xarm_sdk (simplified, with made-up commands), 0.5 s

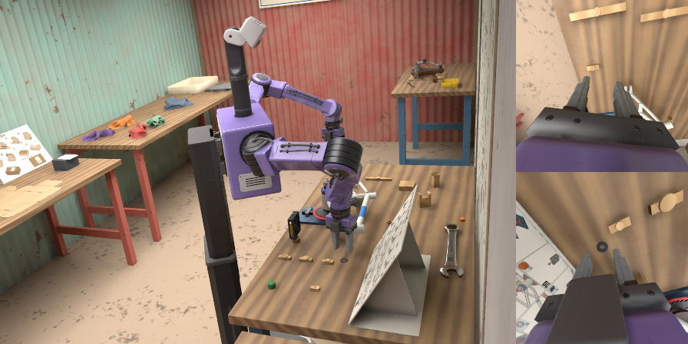R 312 -208 55, 0 0 -100, -70 71 0, 41. L 471 419 172, 0 0 -100, 65 -76 0, 44. Base. Camera -73 -1657 933, 8 93 -35, 98 -13 -13
right.set_servo_cartesian([312.0, -208.1, 55.4, -179.8, 0.1, -135.3])
right.set_gripper_position(373)
left.set_servo_cartesian([471.1, 418.8, 171.7, -179.7, 0.1, 40.5])
left.set_gripper_position(401)
base.move(0.0, 0.0, 0.0)

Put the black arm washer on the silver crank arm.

right.set_servo_cartesian([312.3, -207.9, 25.0, -179.8, 0.1, -134.9])
left.set_servo_cartesian([471.1, 418.9, 171.6, -179.7, 0.1, 40.5])
base.move(0.1, 0.0, 0.0)
